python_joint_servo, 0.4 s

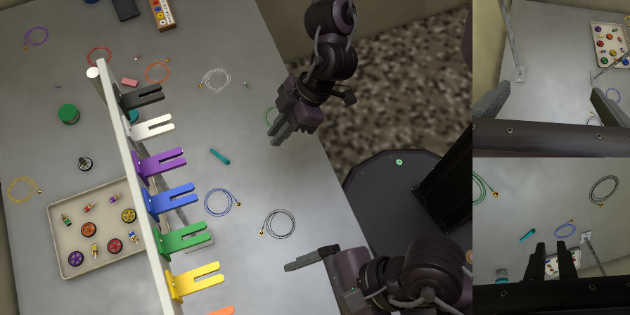R joints -2 73 -46 131 -8 -53 -76, 389 -233 128, 59 2 -81, 25 95 21, 15. L joints 9 -5 0 119 -67 -80 -123, 536 93 284, 66 -23 -72, -24 -97 9, 110. Torso joints 803. Camera 618 131 1020, -14 -37 -92, -87 49 -7
right.servo_j([-0.036, 1.282, -0.800, 2.292, -0.144, -0.925, -1.324])
right.gripper.move(0.015)
left.servo_j([0.157, -0.091, 0.005, 2.077, -1.168, -1.397, -2.154])
left.gripper.move(0.110)
torso.move(0.803)

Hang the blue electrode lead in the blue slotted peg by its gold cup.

right.servo_j([-0.016, 1.047, -0.734, 2.227, -0.271, -1.141, -1.094])
left.servo_j([0.092, -0.110, -0.023, 2.125, -1.195, -1.509, -2.147])
